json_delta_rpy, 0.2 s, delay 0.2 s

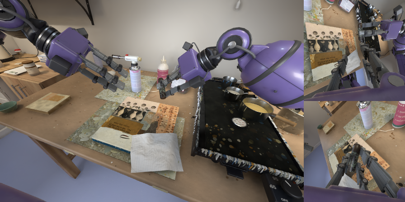R 608 114 193, 12 71 -69, 62 -60 -51, 25. L 484 247 251, 36 -63 -69, 3 -73 68, 45. Camera 207 28 429, 75 26 -60, 33 -95 0

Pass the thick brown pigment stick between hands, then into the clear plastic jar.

{"right": {"position": {"x": 26.4, "y": -5.9, "z": 4.3}, "rotation": {"roll": -2.9, "pitch": -7.1, "yaw": 2.5}, "grip": 0.15}, "left": {"position": {"x": 0.6, "y": -0.8, "z": 0.5}}}
